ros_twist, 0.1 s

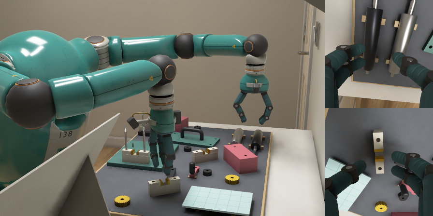R 512 -129 890, 0 1 -100, -69 73 0, 35, tips 0 -27 145, 12 26 147, -12 26 147. L 635 287 902, 0 0 -100, -97 -24 0, 39, tips 0 28 145, 12 -27 146, -12 -27 146. Base. Camera 898 -932 1285, -42 87 -27, 90 43 -2

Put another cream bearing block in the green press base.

right_twist: {linear: {x: 0.000, y: 0.000, z: 0.000}, angular: {x: 0.00, y: 0.00, z: 0.00}}
right_gripper: {position: 0.035}
right_thumb: {thumb_x: 0.000, thumb_y: 0.000, thumb_z: 0.000}
right_index: {index_x: 0.000, index_y: 0.000, index_z: 0.000}
right_middle: {middle_x: 0.000, middle_y: 0.000, middle_z: 0.000}
left_twist: {linear: {x: 0.061, y: 0.021, z: -0.040}, angular: {x: 0.00, y: -0.02, z: -0.21}}
left_gripper: {position: 0.045}
left_thumb: {thumb_x: 0.000, thumb_y: 0.000, thumb_z: 0.000}
left_index: {index_x: 0.000, index_y: 0.000, index_z: 0.000}
left_middle: {middle_x: 0.000, middle_y: 0.000, middle_z: 0.000}
cmd_vel: {linear: {x: 0.000, y: 0.000}, angular: {z: 0.00}}
